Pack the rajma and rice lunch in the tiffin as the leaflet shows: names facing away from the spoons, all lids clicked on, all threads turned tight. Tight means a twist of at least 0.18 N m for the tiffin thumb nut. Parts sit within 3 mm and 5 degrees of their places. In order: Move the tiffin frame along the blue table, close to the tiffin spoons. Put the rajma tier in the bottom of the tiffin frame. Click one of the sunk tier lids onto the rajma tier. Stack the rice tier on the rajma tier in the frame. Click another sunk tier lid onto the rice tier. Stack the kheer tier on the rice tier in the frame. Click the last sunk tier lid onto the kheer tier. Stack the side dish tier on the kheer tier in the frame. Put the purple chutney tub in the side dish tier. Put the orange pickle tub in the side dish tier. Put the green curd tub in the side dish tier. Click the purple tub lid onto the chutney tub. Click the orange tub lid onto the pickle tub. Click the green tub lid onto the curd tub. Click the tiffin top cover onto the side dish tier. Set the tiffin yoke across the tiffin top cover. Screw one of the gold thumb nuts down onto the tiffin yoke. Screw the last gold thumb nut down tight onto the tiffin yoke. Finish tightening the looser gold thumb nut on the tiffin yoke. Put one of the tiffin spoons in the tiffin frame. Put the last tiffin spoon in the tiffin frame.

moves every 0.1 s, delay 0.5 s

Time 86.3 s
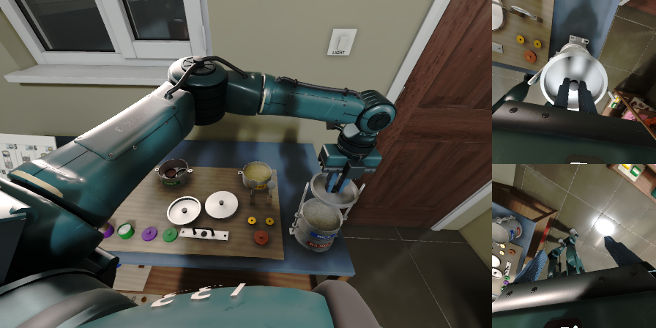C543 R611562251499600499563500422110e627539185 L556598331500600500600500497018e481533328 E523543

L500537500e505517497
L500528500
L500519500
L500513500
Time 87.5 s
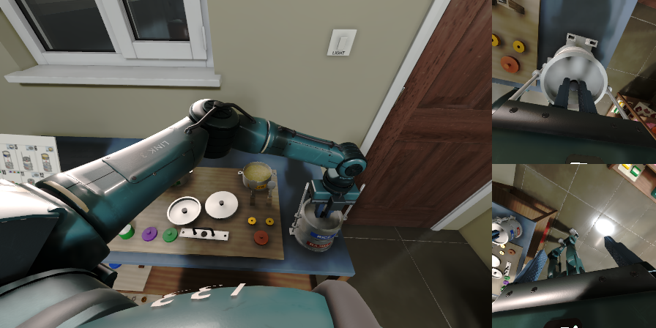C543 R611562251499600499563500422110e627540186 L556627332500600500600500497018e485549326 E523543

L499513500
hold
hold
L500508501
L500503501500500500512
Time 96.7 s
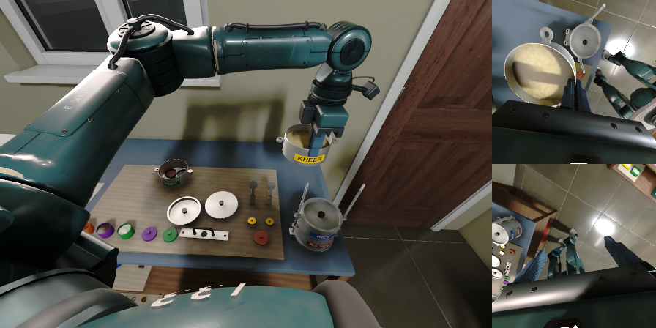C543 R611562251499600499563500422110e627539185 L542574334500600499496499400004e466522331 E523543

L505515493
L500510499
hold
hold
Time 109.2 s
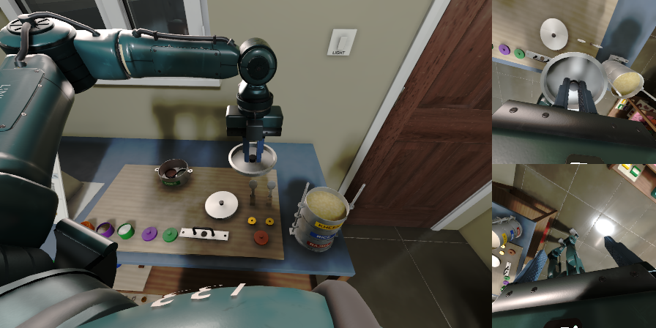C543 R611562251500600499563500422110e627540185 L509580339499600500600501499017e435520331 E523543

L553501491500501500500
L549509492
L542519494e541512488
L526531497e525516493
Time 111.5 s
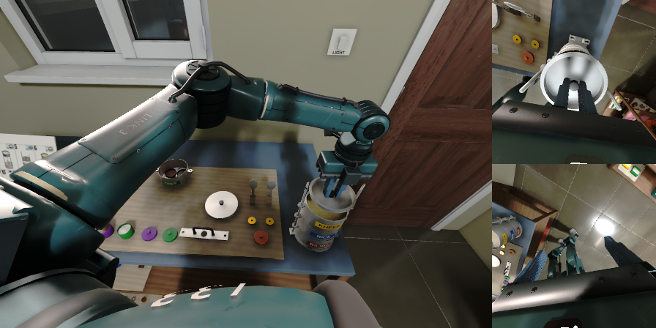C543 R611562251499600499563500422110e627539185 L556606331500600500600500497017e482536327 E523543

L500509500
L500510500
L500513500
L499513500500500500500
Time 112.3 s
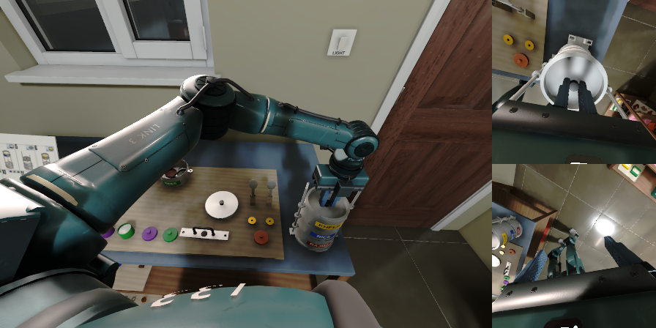C543 R612562252500600499563500422110e627540186 L556614332500600500600500497017e483540327 E523543

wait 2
L499507500
L499502500500500500512
L500501500
hold
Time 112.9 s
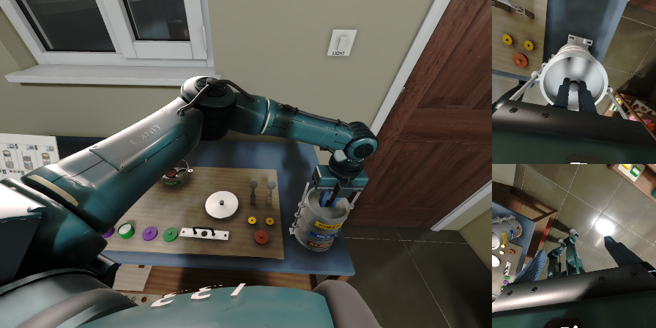C543 R612562252500600499563500422110e627540186 L556614332500600500600500497017e484540327 E523543

hold
L499499500
L499490500
L500477500
L500463500
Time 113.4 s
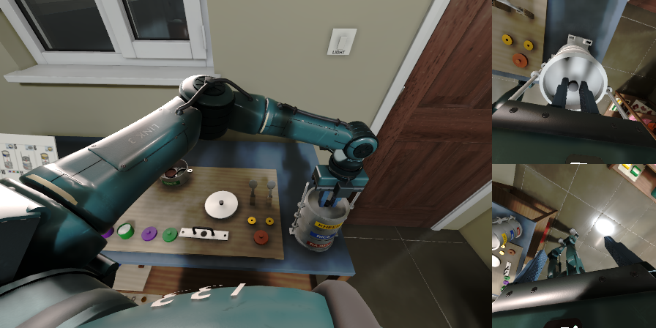C543 R611562251499600499563500422110e627539185 L556614331501600501600499497029e483539327 E523543

L500453500e495474500
L499447500e494471499
L494448501499502500500e492471499
L478461507499508500500
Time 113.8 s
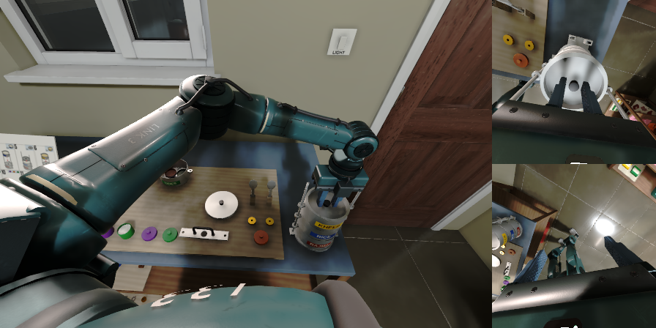C543 R611562251499600499563500422110e627539185 L556611331500600500600500497029e482537327 E523543

L462477514500514500500
L451490519500517500500
L447497520500518501500
L447500519500518501500e449498507
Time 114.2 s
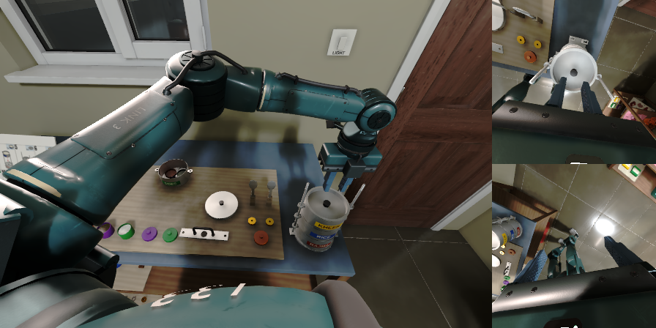C543 R611562251499600499563500422110e627540185 L555595331501600501600499497029e480529327 E523543

L448501519500519501500
L448500519500519500500
L447501519500518500500
L447501519500518501500
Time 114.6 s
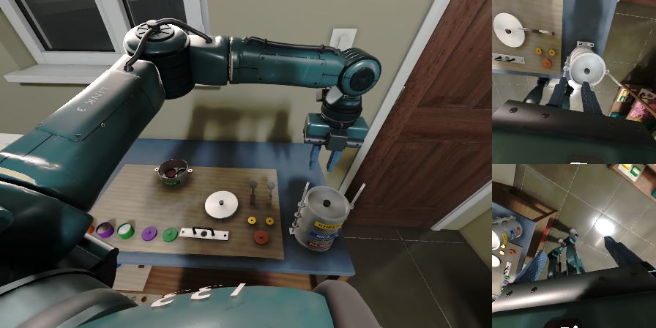C543 R611562251499600499563500422110e627539185 L539582337501600500597499477029e460523332 E523543

L447500520500519501500e455502491
L447500520500519501500
L447500519500518501500
L447501519500518501500
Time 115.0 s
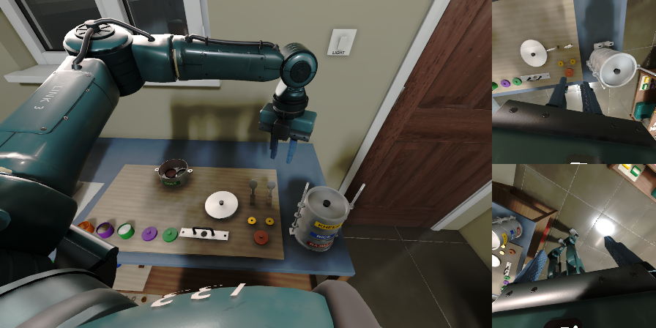C543 R611562251499600499563500422110e627540185 L516582346501600500587499451029e439524333 E523543

L447500520500519500500
L447500519500519500500
L447500519500519501500e471505483
L448500519500519501500e475502483
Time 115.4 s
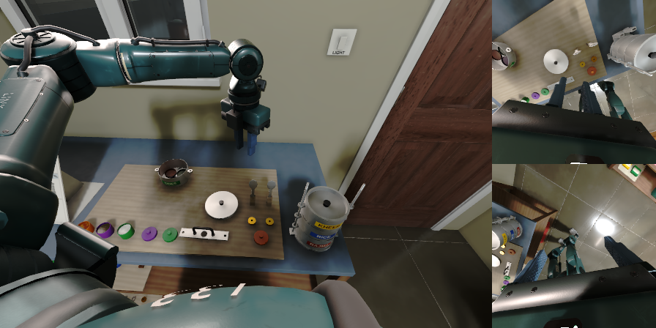C543 R611562251499600499563500422110e627540185 L494583354501600501571500429029e420526328 E523543

L448500519500519501500
L447500519500518500500
L447501520500518500500
L447503520501519500500
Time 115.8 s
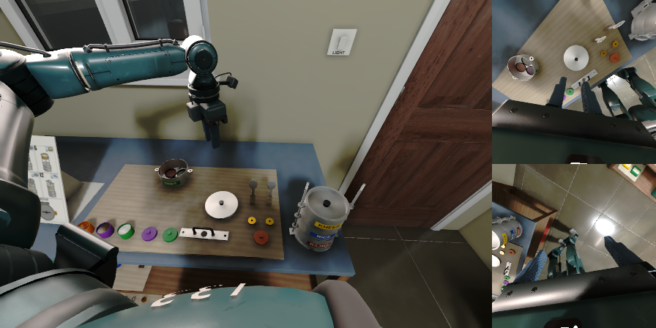C543 R611562251499600499563500422110e627539185 L471583362501600500549500413029e405530321 E523543

L449508518501519501500
L457521515500516501500
L467536512500512501500e496508497
L481548508e498508498
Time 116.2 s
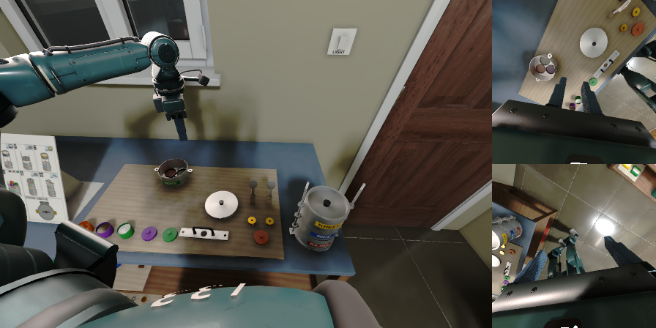C543 R611562251499600499563500422110e627539185 L449582370501600500524500403029e397532314 E523543

L493554504501502500500e501510502
L499556501501501500500e504512505
L500555501
L500552500
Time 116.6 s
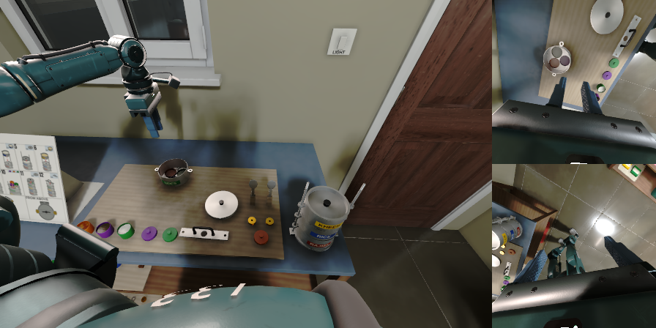C543 R611562251499600499563500422110e627539186 L429588378501600500499500400029e393535311 E523543

L500547500
L501535500
L501524500
L500512500
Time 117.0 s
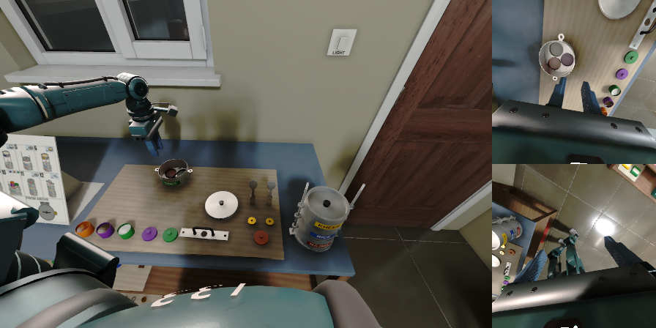C543 R611562251499600499563500422110e627540185 L426612379500600500495500400029e395540313 E523543

L500504500
hold
hold
hold
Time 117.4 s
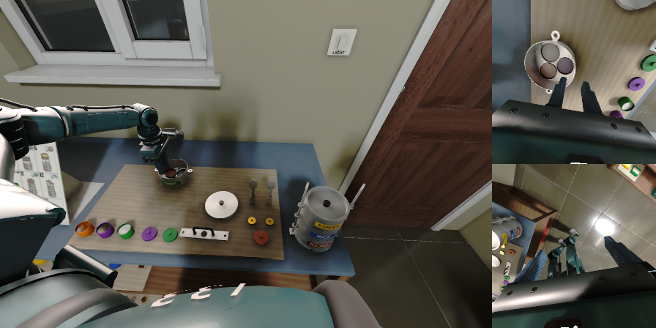C543 R611562251499600499563500422110e627540185 L426629379501600500495500400029e398545315 E523543

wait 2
L499507500
L499514499
L500518499
L500517499500501501500
L500515500
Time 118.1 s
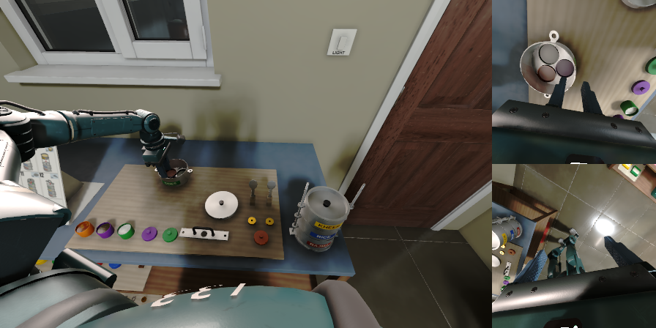C543 R611562251499600499563500422110e627539185 L426631379501600501495501400029e398546316 E523543

L500513500e505502503
L500508500
hold
hold
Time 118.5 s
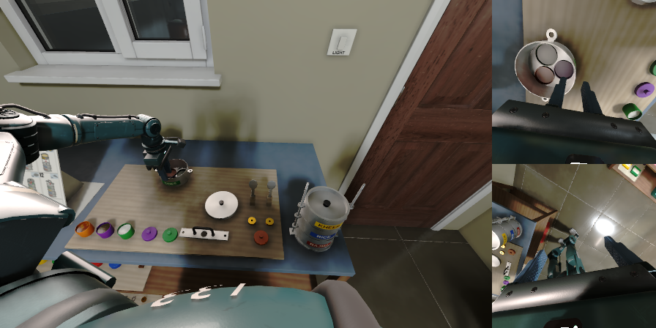C543 R611562251499600499563500422110e627539185 L426637379501600501495501400029e400548317 E523543

L500499500500500500471
hold
hold
hold
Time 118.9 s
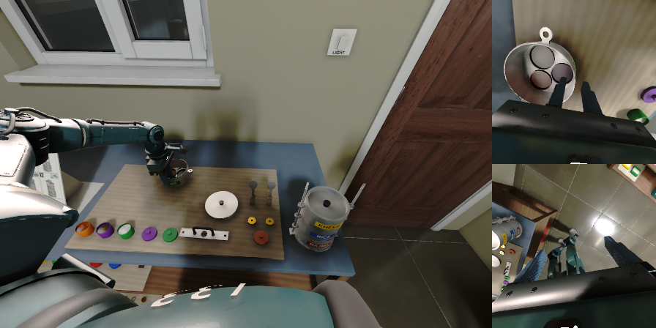C543 R611562251499600499563500422110e627539185 L426642379500600501495501400029e401549318 E523543

hold
hold
hold
hold
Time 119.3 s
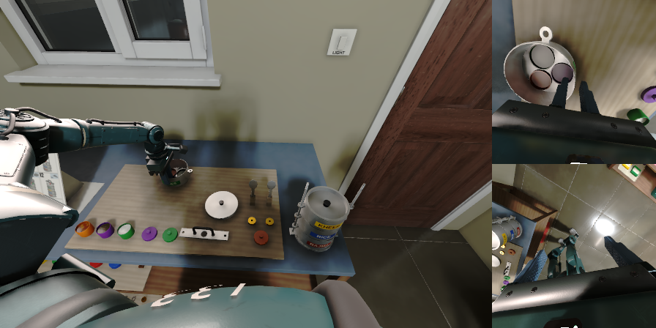C543 R611562251499600499563500422110e627539185 L426641379500600501495501400013e401549318 E523543

L500490501
L500478501
L500464500
L501455499
L501448500
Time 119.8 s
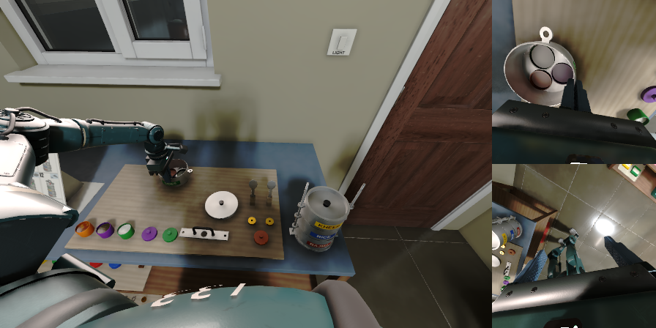C543 R611562251499600499563500422110e627539185 L426641379500600500495500400003e401549318 E523543

L500446500
Re501500500 L500446500499500499500e492484493
L500446500e495485495
L501446500e496487495
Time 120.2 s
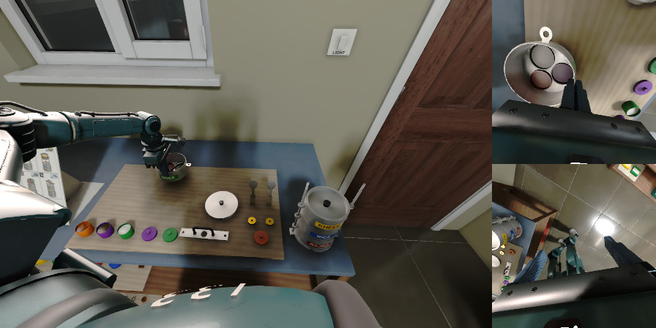C543 R611562251499600499563500422110e627539185 L426628379500600501495501400003e397545315 E523543

L501446499e498487497
L502446499
L506448497
L519458491
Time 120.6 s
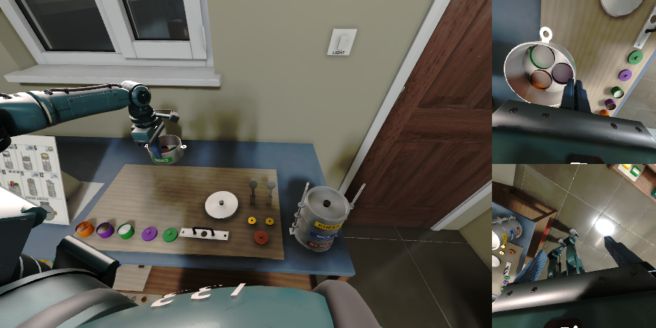C543 R611562251499600499563500422110e627540185 L426605379500600500495500400003e393538312 E523543

L534470485500501500500
L544484480500502500500
L548494478500502500500e508494507
L549500476500502500500e510492508
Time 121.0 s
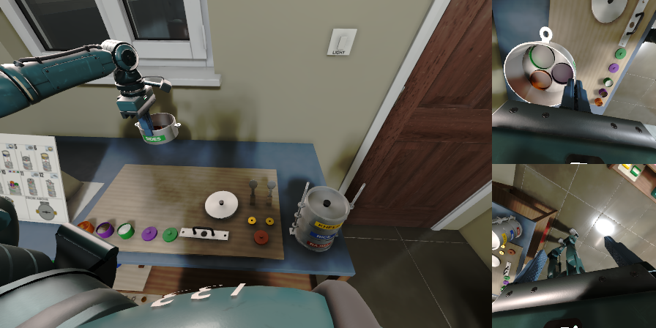C543 R611562251499600499563500422110e627539185 L427582378500600500495500400003e393533311 E523543

L549500476500502500500
L549500477
L549500477500502499500
L549500477
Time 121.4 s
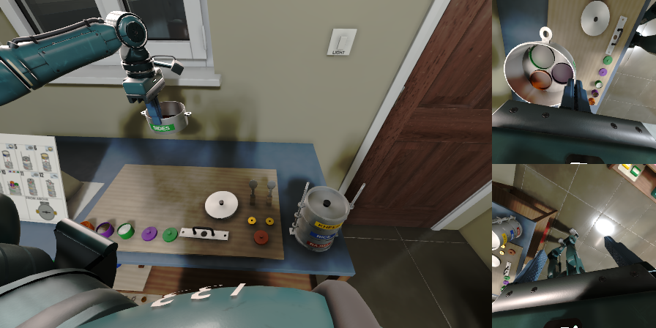C543 R611562251499600499563500422110e627539185 L443574370500600500493500400003e396530313 E523543

L549499477500502499500
L550500477500502500500e529490516
L550500476500502500500e533489516
L549499476e535490515
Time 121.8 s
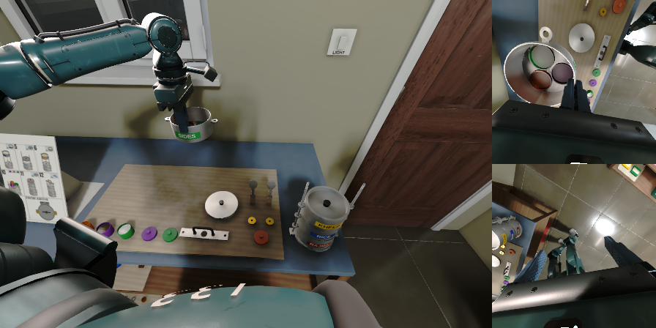C543 R611562251499600499563500422110e627539185 L464574360500600500490500400003e402528318 E523543

L549499476500502499500e537493514
L549500477e539492512
L549500477500502499500
L549499477500502500500
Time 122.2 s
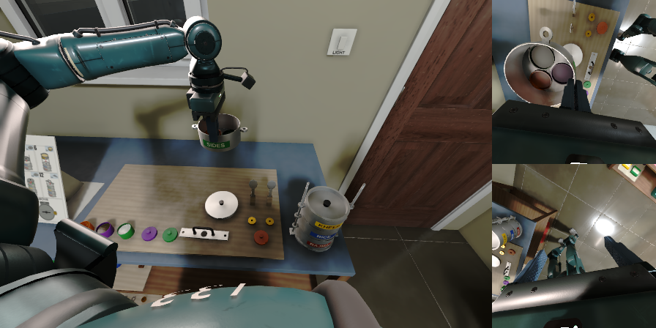C543 R611562251499600499563500422110e627539185 L485574350499600500487500401003e414524325 E523543

L549499476
L549500476500501500500
L549500477501502499500e547493499
L549500477501502499500
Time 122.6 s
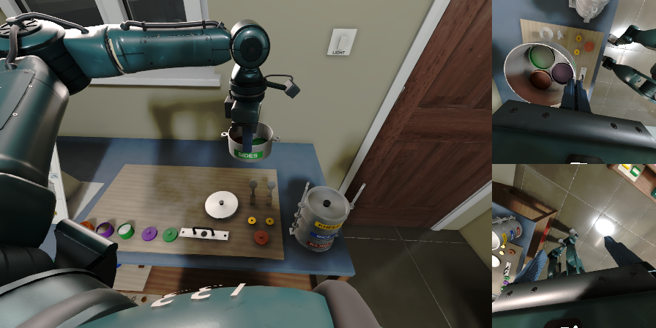C543 R611562251499600499563500422110e627539185 L506574340500600500485500401003e431521330 E523543

L549499477500502499500
L547499477500502499500
L544500479
L536500482501501500500e536499488
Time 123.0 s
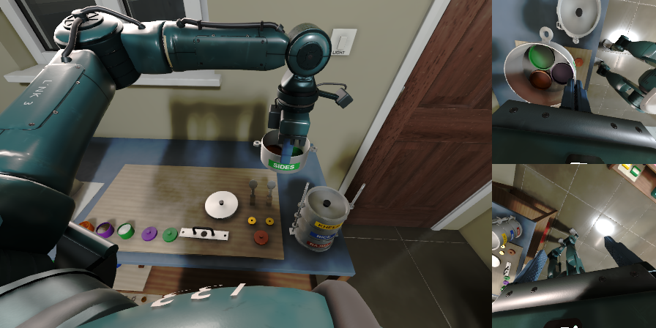C543 R611562251499600499563500422110e627539185 L527574330499600500483500402003e451519332 E523543

L528499486500501500500e528498489
L515499493e515497493
Le504499498
hold
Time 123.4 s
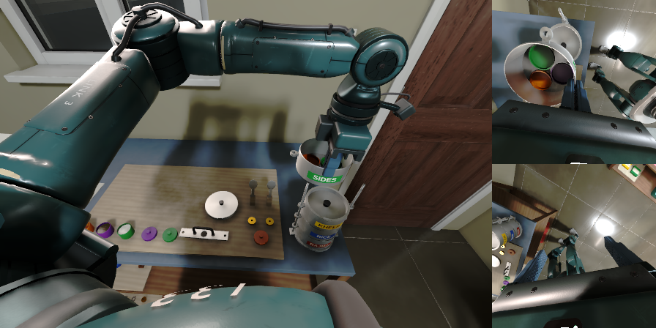C543 R611562251499600499563500422110e627539185 L547574321500600500480500402003e471519329 E523543

hold
hold
B500495506
B499488515
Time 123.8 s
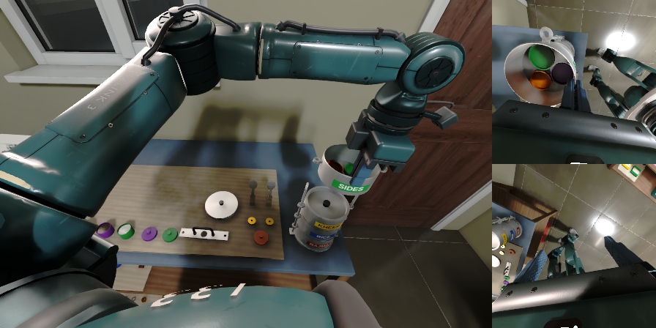C543 R611562251499600499563500422110e627540185 L554574317500600500479499402003e479519325 E523543

L501500500501500500500 B498480526
B497473533
B497469537
B497470538
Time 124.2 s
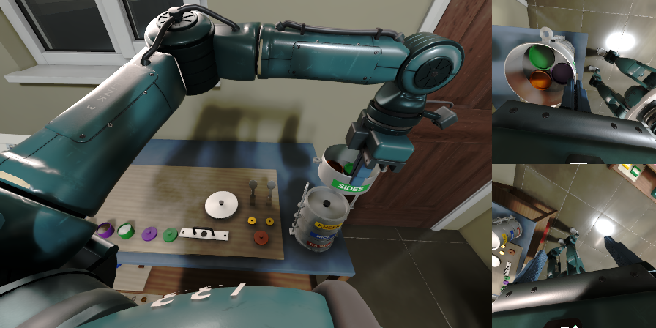C543 R611562251499600499563500422110e627540185 L554574317500600500479499402003e479519326 E523543

B498473535
B498478528
B499486517
hold
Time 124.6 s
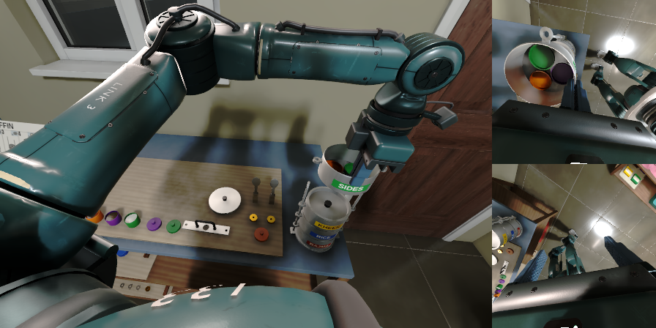C543 R611562251499600499563500422110e625540184 L554575317500600500479500402003e479519327 E523543

hold
L499501501 B500500500
L499507500
L499514500
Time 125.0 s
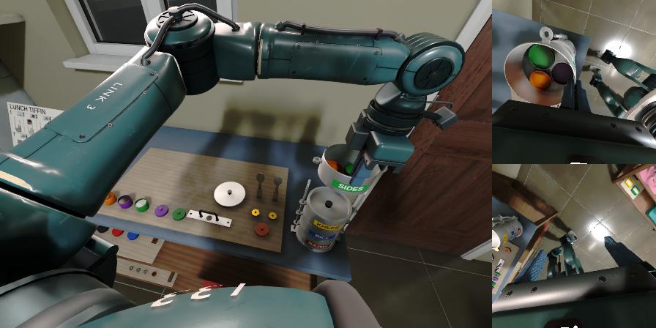C543 R611562251499600499563500422110e626540185 L554575317500600500479500402003e479519326 E523543

L498517501
L497515501
L499508500
hold
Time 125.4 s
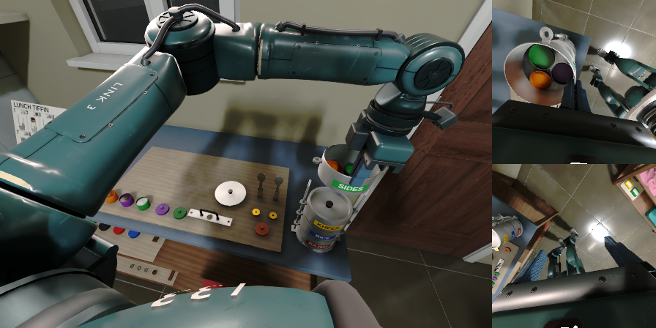C543 R611562251499600499563500422110e627540185 L554576317500600500479500402003e479519326 E523543

hold
L500500500
hold
hold
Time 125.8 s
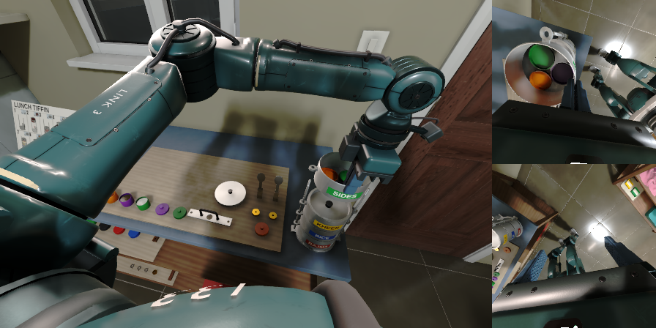C543 R611562251499600499563500422110e627540185 L553582317500600500479500402003e479522327 E523543

hold
L500506500
L501512500500501501500
L501515500
L501514500
L500513500
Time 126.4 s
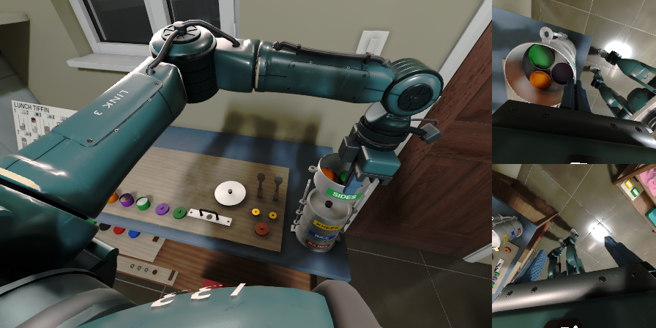C543 R611562251499600499563500422110e627540185 L553582317500600500479500402003e479523327 E523543

L500511500
L500508500
L500506500
hold
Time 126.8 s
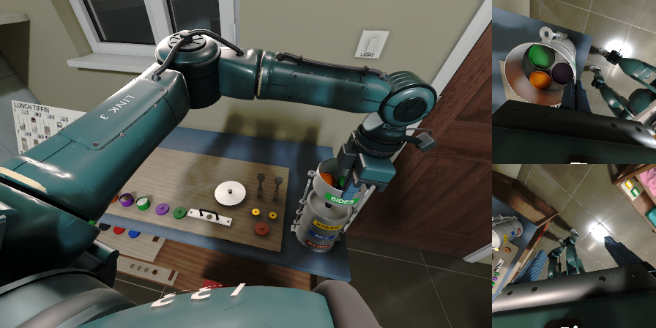C543 R611562251499600499563500422110e627540185 L554587317499600500479500402003e480526327 E523543

hold
hold
L500510500e501502500
L500519500e502506500
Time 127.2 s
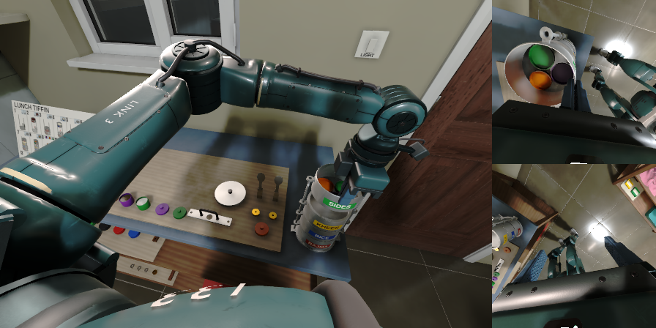C543 R611562251499600499563500422110e627540185 L554591317499600500479500402003e480528327 E523543

L500520500e500509501
L500516500e500509501
L500512500e502506500
L500509500e501504500
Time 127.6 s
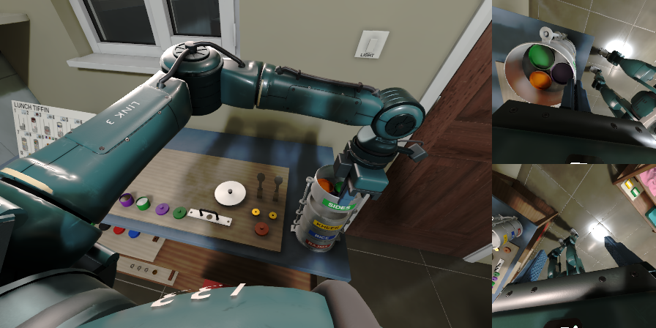C543 R611562251499600499563500422110e627540185 L554593317499600500479500402003e480528327 E523543

L500504500e501502500
hold
L500501500
hold
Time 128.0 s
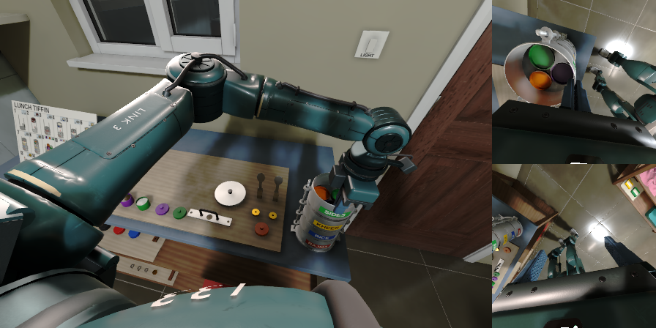C543 R611562251499600499563500422110e627540185 L554601317499600500479500402003e481532328 E523543

L500501500499500500515
hold
hold
hold
L500498500
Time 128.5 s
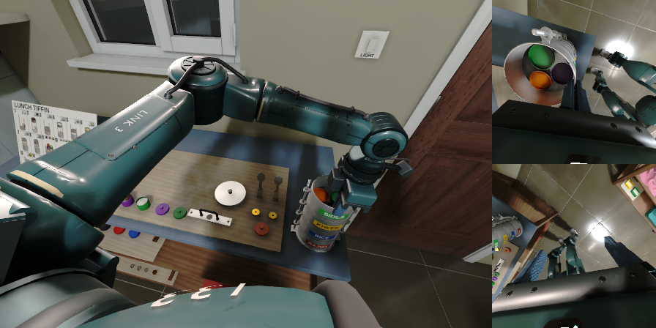C543 R611562251499600499563500422110e627540185 L554602317499600500479500402003e481532328 E523543

L500489500
L499479497
L496472485
L490471474500498500540e494479499
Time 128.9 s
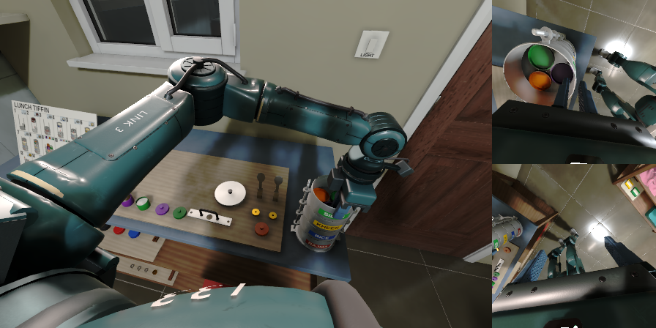C543 R611562251499600499563500422110e627540185 L554602317499600499479499402018e481533328 E523543

L476480475500493500500e483480503
L463492484500487501500
L455503499500482501500
L454510510500480500500
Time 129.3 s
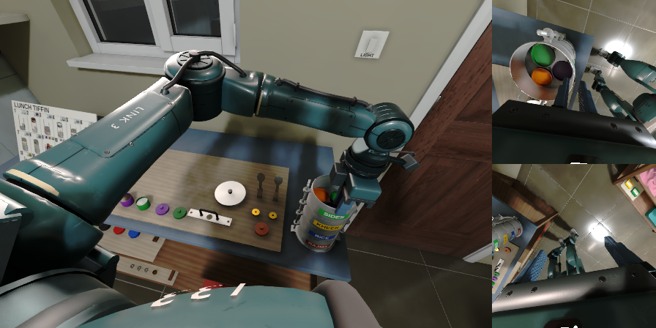C543 R611562251499600499563500422110e627540185 L553594314499600499479499402018e480529328 E523543

L453512516500480500500
L453512516499481501500e454500506
L454512516500480500500
L454512516500480500500
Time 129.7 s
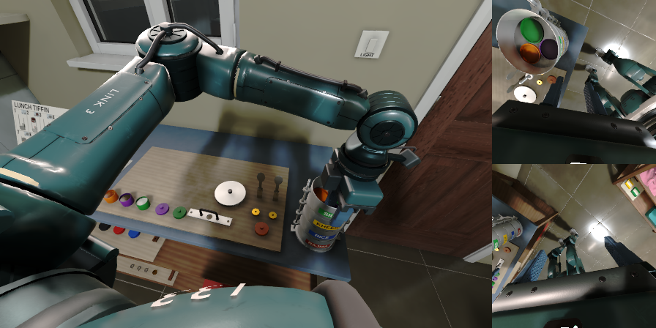C543 R611562251499600499563500422110e627540185 L540589308499600500495500400050e469523330 E523543

L454512517500480501500
L454511517500481501500
L454511516500481500500
L454512516500481500500e452506487
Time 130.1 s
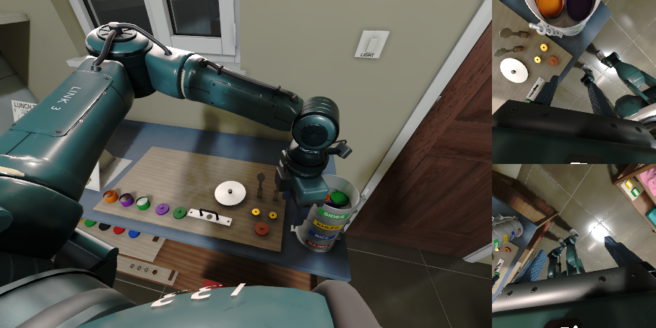C543 R611562251499600499563500422110e627540185 L520595315500600500524500403058e449524333 E523543

L453512516500480501500e454506484
L454511516500480501500e455507481
L454511516500480501500
L454512516500481500500
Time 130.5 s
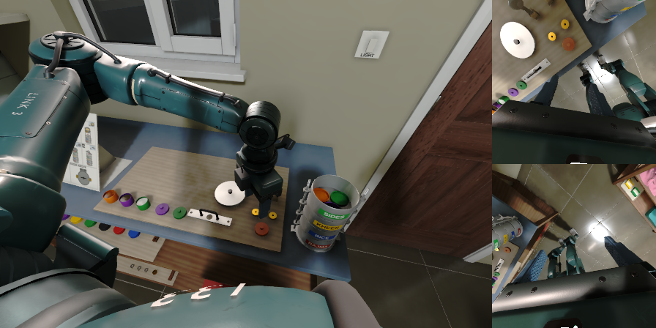C543 R611562251499600499563500422110e627540185 L500599322500600500551500414058e428527331 E523543

L454512516500481500500
L454512516500481501500
L454511517501480501500
L455511516501480500500
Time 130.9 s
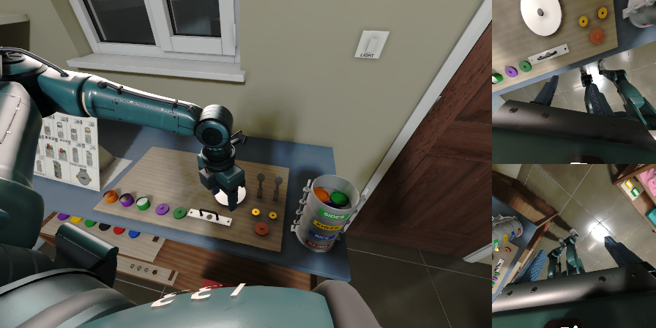C543 R611562251499600499563500422110e627540185 L481604329500600500574500432058e408530323 E523543

L454512516500480500500
L454512516500481500500
L454511517500481501500
L454511516500481501500
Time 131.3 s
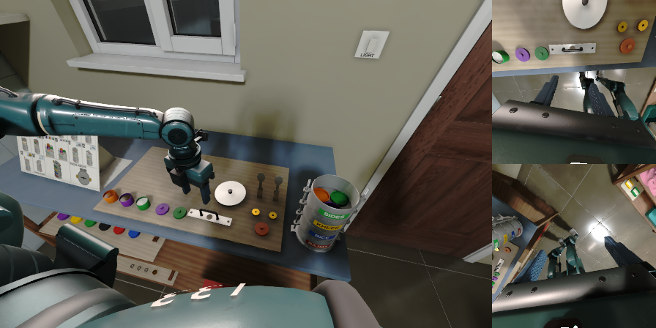C543 R611562251499600499563500422110e627540185 L461609335500600500590500456058e393536311 E523543

L454511516500480500500
L454511516501480500500
L454511516501481500500
L455511516500481500500
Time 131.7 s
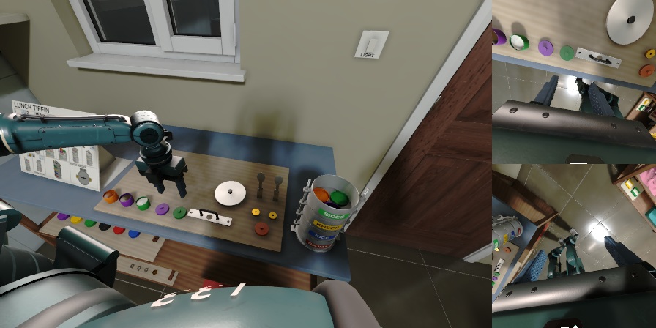C543 R611562251499600499563500422110e627540185 L442614342500600500599500484058e383540299 E523543

L455512516500480501500
L454512516500480501500
L454513516500481500500
L455516516501481500500
